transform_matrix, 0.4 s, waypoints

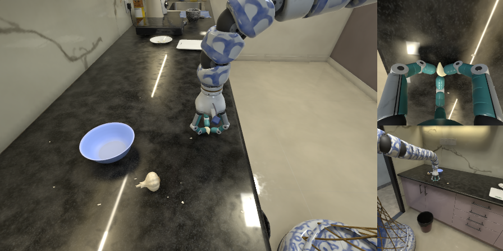R 674 307 849, 0 1 -100, 93 36 0, 18, tips 0 -18 132, 14 8 133, -15 9 132. Camera 382 658 1272, 55 -50 -66, -67 -74 0
matrix: -0.360 0.933 0.001 0.674 0.933 0.360 0.006 0.307 0.005 0.003 -1.000 0.849; gripper: 0.018; thumb: 0.000 -0.018 0.132; index: 0.014 0.008 0.133; middle: -0.015 0.009 0.132

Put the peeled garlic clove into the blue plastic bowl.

matrix: -0.360 0.933 0.001 0.674 0.933 0.360 0.005 0.307 0.004 0.003 -1.000 0.848; gripper: 0.000; thumb: 0.000 -0.015 0.131; index: 0.010 0.006 0.131; middle: -0.011 0.006 0.131
